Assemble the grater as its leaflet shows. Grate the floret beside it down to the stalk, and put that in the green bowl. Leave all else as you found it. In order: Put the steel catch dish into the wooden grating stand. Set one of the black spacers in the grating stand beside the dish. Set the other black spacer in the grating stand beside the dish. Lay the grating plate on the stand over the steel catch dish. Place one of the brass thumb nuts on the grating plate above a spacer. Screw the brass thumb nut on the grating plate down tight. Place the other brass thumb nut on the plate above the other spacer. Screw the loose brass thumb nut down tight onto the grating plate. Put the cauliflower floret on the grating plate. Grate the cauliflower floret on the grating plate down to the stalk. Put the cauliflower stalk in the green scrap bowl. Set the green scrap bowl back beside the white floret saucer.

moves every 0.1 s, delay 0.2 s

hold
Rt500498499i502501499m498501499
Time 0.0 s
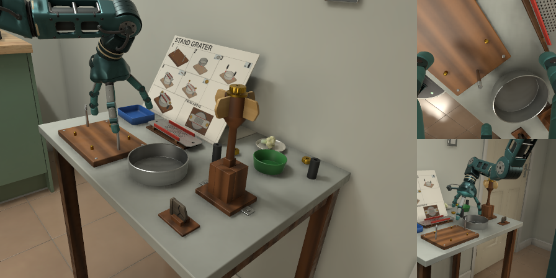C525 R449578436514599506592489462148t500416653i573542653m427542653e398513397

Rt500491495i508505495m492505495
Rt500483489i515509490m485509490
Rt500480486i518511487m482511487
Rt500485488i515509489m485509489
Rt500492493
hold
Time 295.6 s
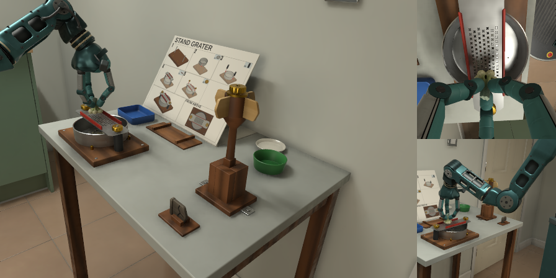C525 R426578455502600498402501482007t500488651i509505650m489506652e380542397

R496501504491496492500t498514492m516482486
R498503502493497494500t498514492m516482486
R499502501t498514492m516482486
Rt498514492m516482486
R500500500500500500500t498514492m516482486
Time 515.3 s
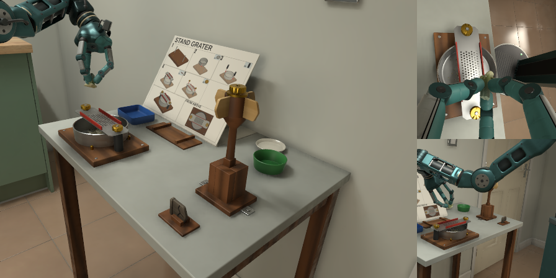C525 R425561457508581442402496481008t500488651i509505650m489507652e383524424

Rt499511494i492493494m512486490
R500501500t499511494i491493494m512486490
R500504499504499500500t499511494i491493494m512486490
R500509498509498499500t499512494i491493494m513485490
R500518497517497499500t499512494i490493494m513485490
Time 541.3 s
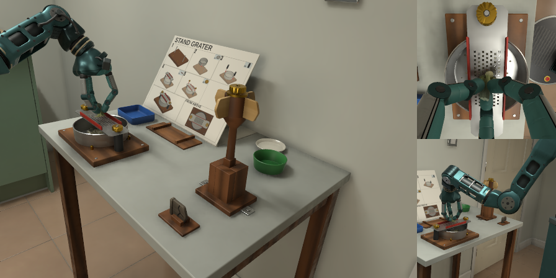C525 R429580453515598485404511475007t500488650i509505649m489506652e378542398

Rt499522487i484486488m521479481
Rt499517490i490489492m516482486
R501500500t499516491i490489493m516482487
Rt499517491i490489493m516482487
Rt499517491i490489493m516482487
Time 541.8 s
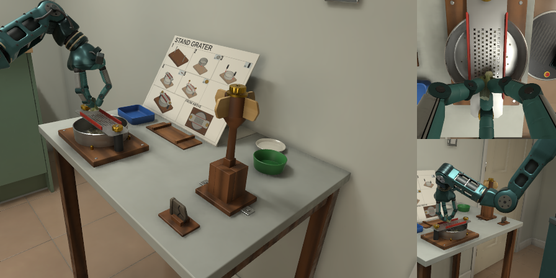C525 R425579456514598485404510475007t500488651i509505650m489506651e377541401

R500499500t499516491i490489493m515482487
R500496500t499516491i491489493m515482487
R500493500501501500500t499515491i491490493m514483487
R499490501504505501500t499515492i492490494m514483488
R499488501507509502500t499515492i492490494m514483488
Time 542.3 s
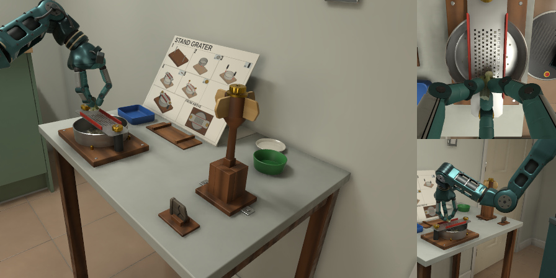C525 R425578456514598486404510475007t500488651i509505650m489506651e377541401

R498487502511515503500t499515492i492490494m514483488
R498488502515520505500t499515492i492490494m514483488
R498490503518526507500t499515492i492490494m514483489
R499493504520529508500t499515492i492490494m514484489
R500494506521531509500t499515492i492490494m514484489
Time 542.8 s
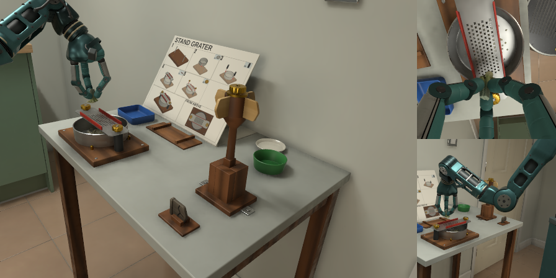C525 R424572458507600501400507500008t500487651i509505650m489506651e379541401

R502493507521532509500t499514492i492490494m514484488
R505491508521532509500t499514492i492490494m514484488
R508490509521532508500t499514492i492491494m514484488
R511489510520531507500t499514492i492490494m514484488
R512488510520531507500t499514492i492490494m514484488
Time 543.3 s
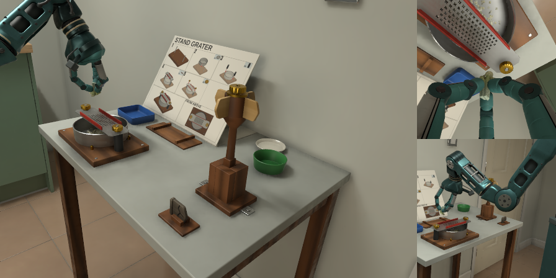C525 R425568463503592539419479555008t500487651i509505650m489506651e382541398

R515487509520531507500t499514492i492490494m514484488
R516486508520530507500t499514492i492490494m514484488
R518486508519530506500t499514492i492490494m514484488
R519486507519529506500t499514492i492490494m514484488
R519487505518529507500t499514492i492490494m515484488
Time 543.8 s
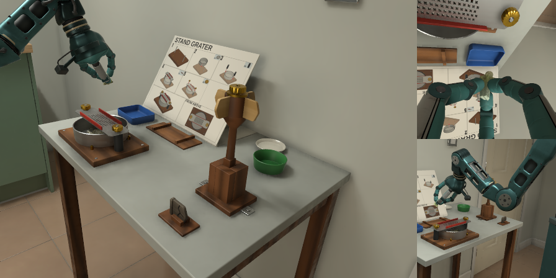C525 R433561468521575563461448576008t500487651i509505650m489506651e384541397

R519489503518529508500t499514492i491490494m515484488
R518491501517528508500t499514492i491490494m515484488
R517492499516528509500t499514492i491490493m515484488
R515494498514528510500t499514492i491490493m514484488
R513496497513527511500t499515492i490489493m516483487
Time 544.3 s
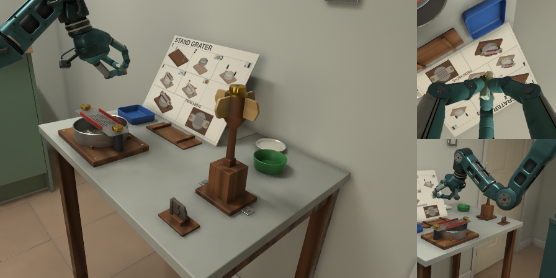C525 R442555470543561567502425566008t500487651i509505650m489506651e386541397

R512499496513527511500t499514493i492490494m514484488
R510501494512527512500t499514493i492490494m515484488
R508504493511528513500t499514492i492490493m514484488
R505506492510528515500t499515491i489489492m516483486
R502508492509528516500t499517490i487488490m518482484
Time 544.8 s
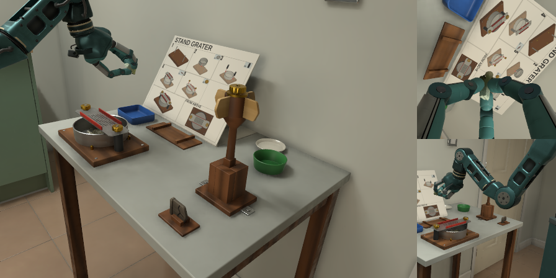C525 R449554467561557555544418537008t500487651i509505650m489506651e387541397

R499509491508527516500t499519489i485487488m521480482
R496512491506528517500t499519489i484486488m522480482
R492514491505528518500t499519488i484486487m522480481
R488514492504529519500t499518489i484486488m522480481
R484515492502529520500t499518489i484486487m522480481
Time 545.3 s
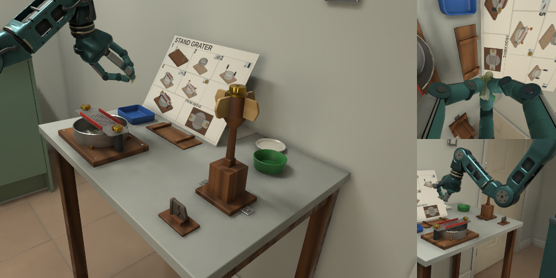C525 R448560462564572529576435492007t500488651i509505650m489506651e389539398

R480515493501529521500t499519489i483486487m523480480
R476515493499528522500t499520488i483486487m523480480
R472514495498528523500t499519489i483486487m523479480
R470513496496527522500t499518489i483486487m523480480
R472511498495523519500t499518489i483486487m523480480
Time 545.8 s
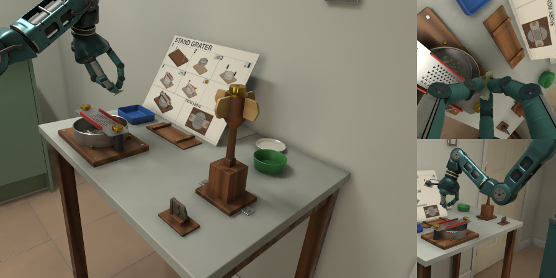C525 R438568458544590504581462455007t500488651i509505650m489506651e391538400

R477508499495519515500t499519489i483486487m523480480
R483506499497513511500t499517490i486487489m520481483
R489504499498508507500t499513493i490490493m516483487
R495502499499504503500t499514493i490490493m516483487
Rt499514492i490490493m516483487
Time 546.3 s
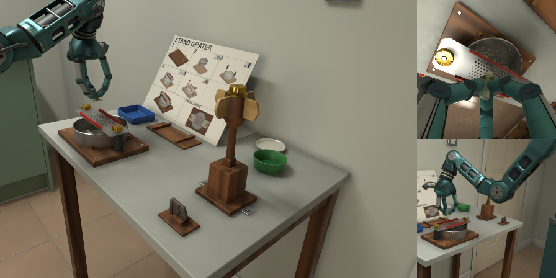C525 R426573457516598486570479431007t500488651i509505650m489506651e392536403

R500500500t499514492i490490493m516483487
R500500500500500500500t499514492i490490493m516483487
Rt499514492i491490493m515483487
R500502500t499514492i491490493m515483487
R500504500t499514492i491490493m515483487
R500507499t499514492i490490493m516483487
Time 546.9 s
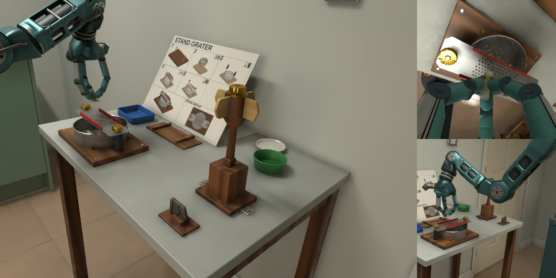C525 R425573457514598485568479430007t500487651i509505650m489506651e392536403

R500509499t499514492i490490493m516483487
R500510500t499514493i490490493m516483487
R501510500t499514493i490490493m516483487
R501508500t499514492i490490493m516483487
R500506500t499514492i490490493m515483487
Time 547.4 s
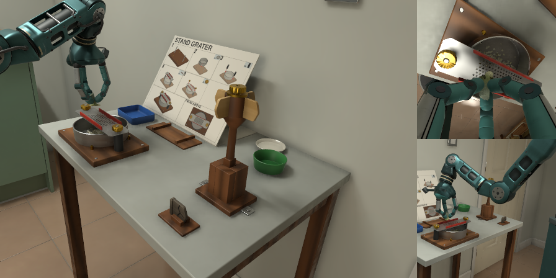C525 R425576456514598485568479430007t500487651i509505650m489506651e391537402

Rt499514492i491490493m515484487
Rt499514493i491491494m515484488
Ri491490493m515483487
Rt499514492i490490493m515483487
R501501499t499514493i491491494m515484488
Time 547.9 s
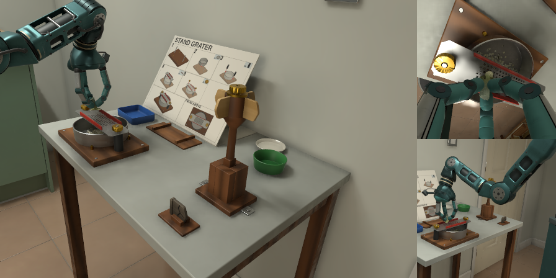C525 R425579456514598485568479430007t500487651i509505650m489506651e391537402

R506504494t499513493i491491494m515484488
R511508488500501500500t499513493i491491494m515484488
R515507483t499513493i491491494m515484488
R518503481t499513493i491491494m515484488
R520503478t499514492i490490492m516483487
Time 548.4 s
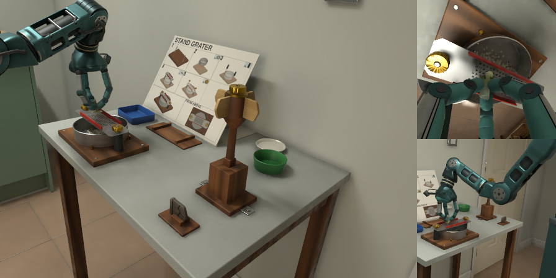C525 R427581454514598485568479430008t500487651i509505650m489506651e391538400

R521502477t499516491i486488489m519482484
R519499479t499519490i483486487m522480481
R514496484t499519490i480485484m525479478
R501498499t499519489i482486486m522480480
R487503513t499516491i487488490m518482484
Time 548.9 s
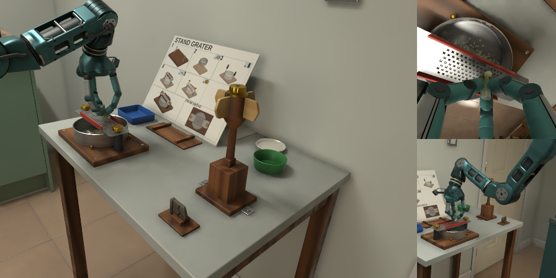C525 R436580445514598486568480429007t500487651i509505650m489506651e395538396

R478505523t499517490i485487489m520481483
R476503526t499516491i487488491m518482485
R477497525t499515492i489489492m516483487
R481494520t499515492i489489492m516483487
R493499507t499515492i489489492m516483487
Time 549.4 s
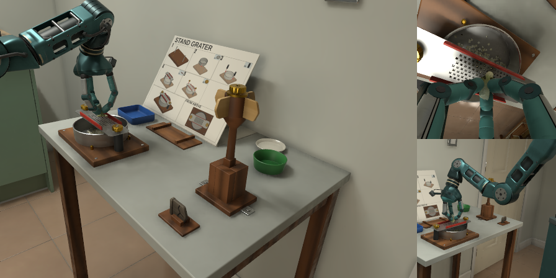C525 R429581452514598485568479429007t500487651i509505650m489506651e392538400

R506506494t499514492i489489492m516483487
R514507484t499514492i489489492m516483487
R518503480t499514492i489490492m515483487
R520503478t499515492i487489491m517483486
R521503477t499518490i483487487m521481482
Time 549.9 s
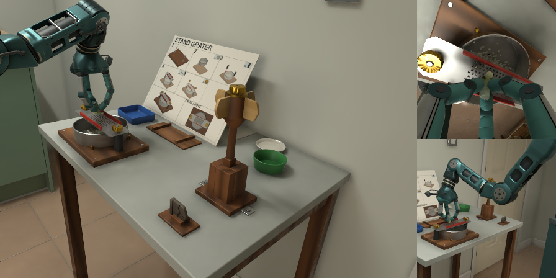C525 R429581452514598486568480429007t500487651i509505650m489506651e393538399

R519499479t499519489i480485484m524479479
R515496483t499520489i479484483m525479478
R502498499t499519489i482486486m522480481
R487504513t499521488i481485485m524480480
R478505523t499519489i482486486m522480481
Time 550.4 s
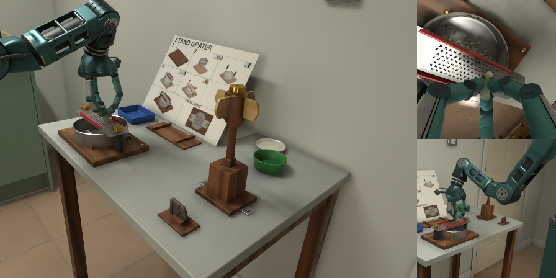C525 R437580444514598486568480429007t500487651i509505650m490506651e395538395

R476502525t499515492i487489491m517483486
R477496524t499515492i487489491m517483486
R480496521t499518490i485487489m520481484
R493501509t499517490i486488489m518482485
R506506495t499515492i487488491m517483487
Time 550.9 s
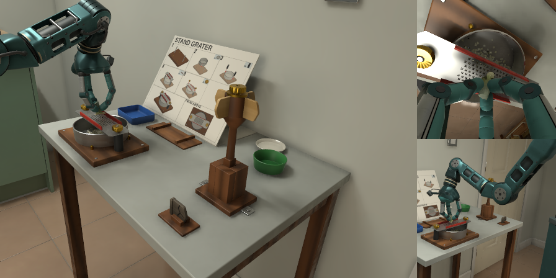C525 R428580453515598485567479429007t500487651i509505650m490506650e392538400

R515506483t499515492i488489491m516483487
R518503479t499515492i488489491m516483487
R520503477t499517491i485487489m519482485
R521503477t499519489i482486486m522481482
R520499479t499521488i479484484m524479479
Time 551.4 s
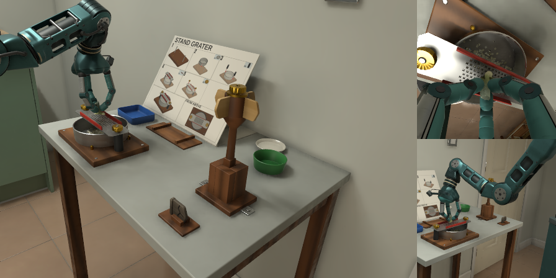C525 R430581451514598486568480429007t500487651i509505650m489506651e393538399

R516496483t499521488i479484484m524479479
R502499498t499519489i480484483m524479479
R487504513t499519489i480485484m524480479
R478506522t499520488i481485484m523480480
R476503526t499521487i481485485m523480480
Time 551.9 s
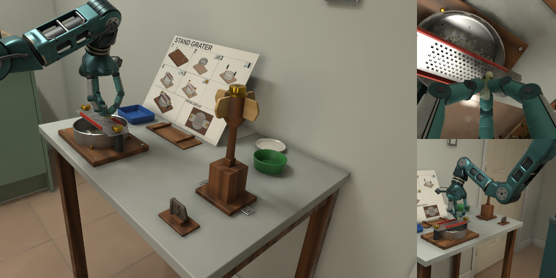C525 R437579444514598486568480429007t500488651i509505650m489506651e395538396

R477496525t499515492i487489491m517483487
R480495522t499516492i487489491m517483487
R492501508t499518490i484487488m519482484
R506506494t499514492i488489491m516483487
R515507484t499514492i489489492m515484488
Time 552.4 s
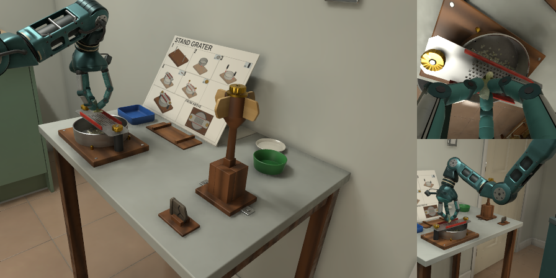C525 R426580456515598485568479429007t500487652i509505650m489506651e391537401

R518503480t499514493i490490493m514484489
R520503477t499515492i487488490m517483486
R521503477t499518490i483486487m521481483
R520499479t499520488i480485484m523480480
R515496483t499520488i481485484m523480480
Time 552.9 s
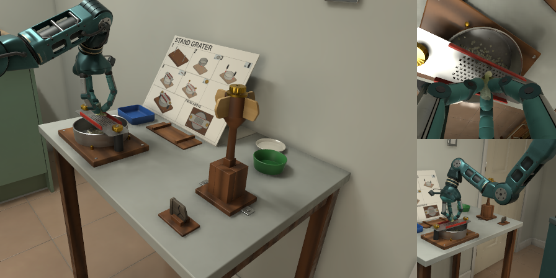C525 R433580448514598486568480429007t500487651i509505650m489506651e394538397

R502499498t499515491i483486487m520481483
R487504513t499518490i482486486m522481482
R478506523t499521488i480485484m523480480
R475504527t499522487i480484484m524480480
R477497526t499516491i486488490m517483486
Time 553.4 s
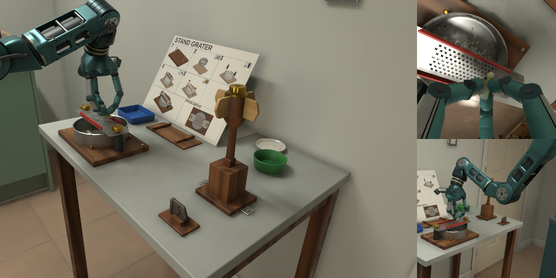C525 R436580445514598485567479429007t500487651i509505650m490506650e395538396

R479494522t499517490i486487489m518482485
R487496513t499519489i483486487m520481483
R495497506t499514492i489489491m515484488
Rt499514492i489489492m514484489
Rt499514492i489489492m514484489
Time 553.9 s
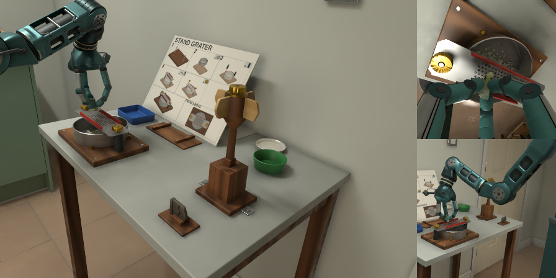C525 R425579456515598485568479429007t500487651i509505650m490506651e391537402

Rt499514492i489489492m514484489
R501501499t499514492i489489492m514484488
R506505494t499514492i489489492m514484488
R511509488t499514493i489490492m514484489
R515507483t499514493i489489492m514484489
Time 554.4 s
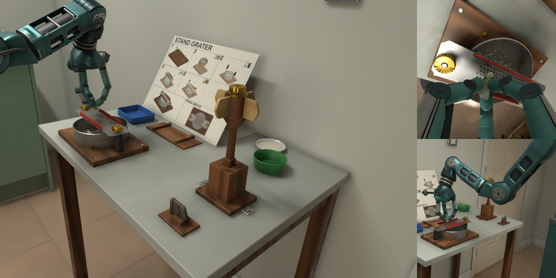C525 R425579456514598485568479429007t500487651i509505650m489506651e391537402

R518503480t499514492i489489492m514484489
R520503478t499515492i487488490m516483487
R521503477t499515491i484487488m519482484
R519500479t499518490i481485485m523480481
R515496483t499519489i480484484m523480480
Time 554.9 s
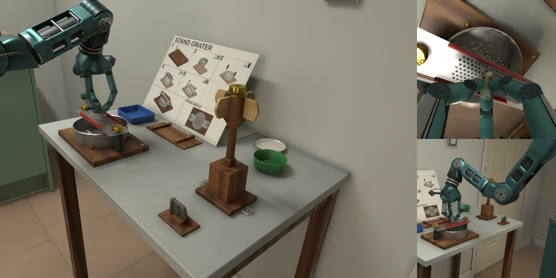C525 R433580448514598486568480429008t500487651i509505650m489506651e394538397

R501499498t499519489i482485486m521481482
R487504513t499516491i486487489m518482485
R478505523t499515492i487488490m516483487
R477501526t499515492i487488490m516483487
R477497525t499517491i485487489m518482486
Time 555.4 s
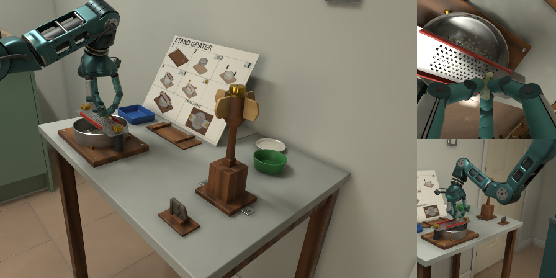C525 R434581446514598485568480429007t500487651i509505650m489506651e394538397

R479497521t499519489i483486487m520481483
R492500509t499518490i484487488m519482484
R506506494t499515492i487488491m516483487
R515506483t499515492i488488491m515484488
R518503480t499515492i488488491m515484488
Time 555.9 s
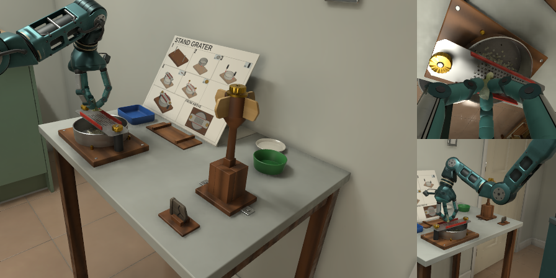C525 R426580455515598485568479429007t500487651i509505650m489506651e391538400

R520503478t499517491i485487489m518482486
R521503478t499519489i482486486m520481483
R520499479t499521488i480484484m523480480
R515496483t499520488i480484484m523480480
R502499498t499518490i483486487m520481483
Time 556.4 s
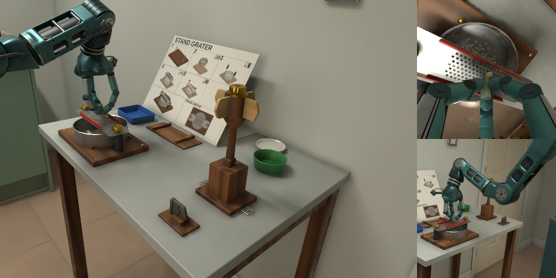C525 R434580447514598486568480429007t500487651i509505650m489506651e394538397

R487504513t499518490i482485485m521481482
R478506523t499520488i480484484m522480481
R475504526t499521487i481485484m522480481
R476498526t499519489i484486488m519482484
R481495521t499518490i485487489m518482486
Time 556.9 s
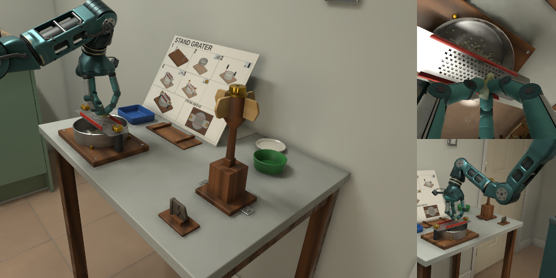C525 R433580448515598485567479429007t500487652i509505649m490506650e394538397

R493500508t499519489i483486487m520481484
R506506494t499518490i484486488m519482485
R515506484t499515492i488489491m515484488
R518505479i487488490m516483487
R520505477t499517490i485487488m518482485
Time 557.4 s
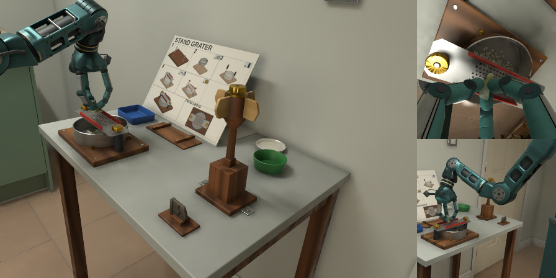C525 R427580454515598485568479429007t500487651i509505650m490506651e392538400

R521505477t499518489i482485486m521481482
R520501479t499519489i481485485m522480481
R515495485t499517490i483486487m520481483
R501498499t499521488i481484485m522480481
R487504513t499522486i479484483m524479479
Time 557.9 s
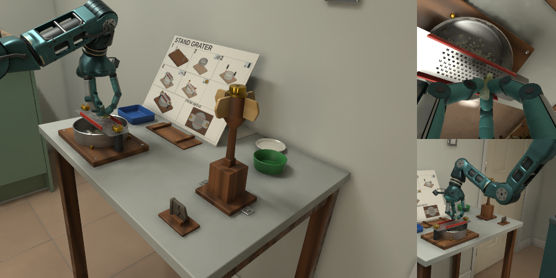C525 R437580444514598485568480429007t500487651i509505650m490506651e395538396

R478505523t499522486i479484483m524479479
R477502526t499520488i482485486m521481482
R476498526t499517490i486487490m517483486
R480495522t499519489i484486488m520481484
R491501509t499522487i481484485m522480481
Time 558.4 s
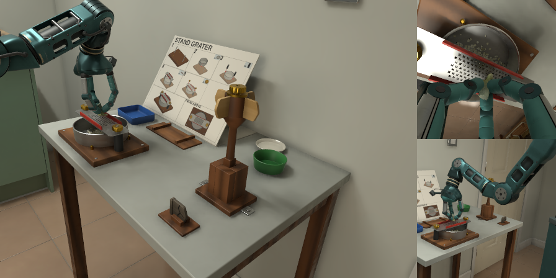C525 R431580450515598485568479429007t500487651i509505649m490506650e393538399

R506506494t499516491i487487490m516483487
R515507483t499516491i488488490m516483487
R519505479t499517490i486487489m517483486
R521505477t499519489i483486487m520481484
R521505477t499520489i481484485m523480481
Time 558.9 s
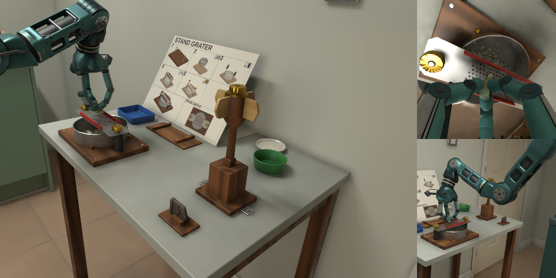C525 R429580452515598486568480429007t500487651i509505650m490506651e393538399

R519501479t499520488i479484483m524479479
R515496484t499522486i480484483m524479479
R502497498t499518489i482485486m521481482
R487503513t499518490i485486489m518482485
R478506523t499520488i482485486m521481482
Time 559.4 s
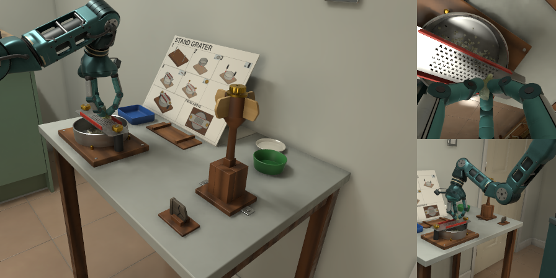C525 R437580444514598485568480429007t500487651i509505649m490506651e395538395

R476503526t499519489i484486488m519481484
R476498526t499517491i486487490m517483487
R479495523t499520489i484485488m520481484
R487495514t499518490i486487490m517483487
R495498505t499519488i484486487m519481483
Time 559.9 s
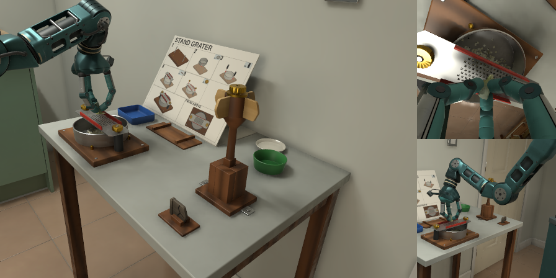C525 R427580454515598485567479429007t500487651i509505650m490506651e391538401

Rt499516491i488488491m515484488
R500499500t499515492i489488492m514484489
Rt499515492i489488492m514484489
Ri489488491m514484488
R501501499t499515492i489488492m514484489
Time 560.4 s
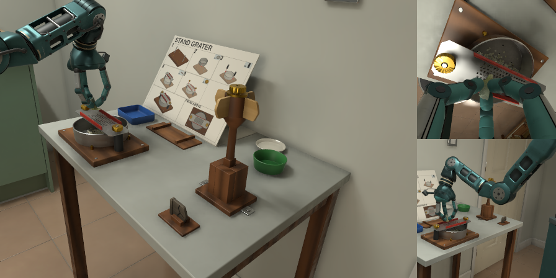C525 R425579456514598485568479429007t500487651i509505650m489506651e391537402

R506505494t499515492i490489492m514484489
R511508488t499515492i490489492m514484489
R515507483t499515492i490489492m513484489
R518504481t499515492i490489493m513485490
R520504478t499517490i487487490m516483487
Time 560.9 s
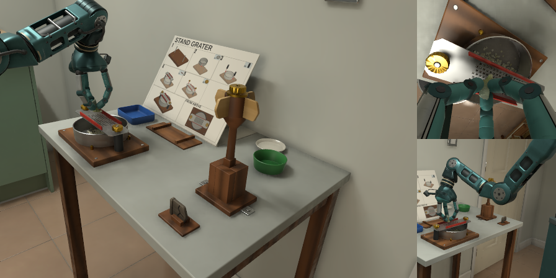C525 R427580454514598485568479429007t500487651i509505650m489506651e391538400

R521504477t499518489i484486488m519482484
R519500479t499521488i482484486m521480482
R514497484t499519489i481484485m522480481
R501500498t499522487i480483484m523480480
R487504513t499520488i483485486m521481482
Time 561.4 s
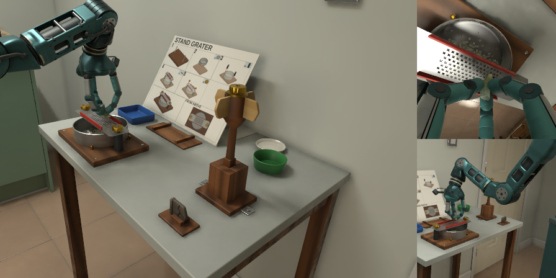C525 R437580444514598486568480429007t500487651i509505650m490506651e395538395

R478505523t499518490i486486489m518482485
R477501526t499516491i488488491m515483487
R477497525t499517490i487487490m517483487
R479496522t499520488i484485488m519482484
R492500508t499516491i488488491m515484488
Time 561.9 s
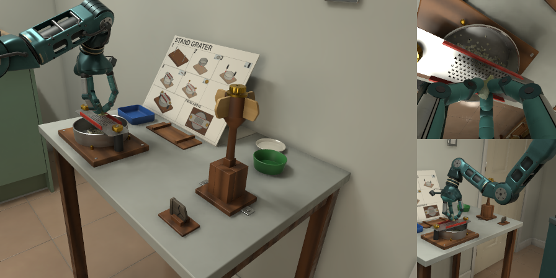C525 R431580450515598485567479429007t500487651i509505650m490506651e393538399

R506506494i489488491m515484488
R515507483i489488491m515484488
R519504479i489488491m515484488
R520504477t499518489i485486488m518482485
R521504477t499521488i482484486m521481483
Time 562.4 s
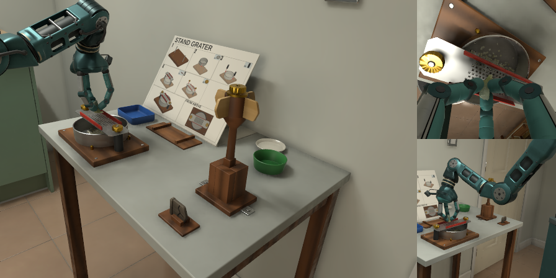C525 R428580453515598486568479429007t500487651i509505650m489506651e392538400

R519500479i480483484m523479480
R515497483i480483483m523479479
R502500498i480483484m523479480
R488504513t499518490i486486490m517482486
R478504523t499516491i488487491m515483488
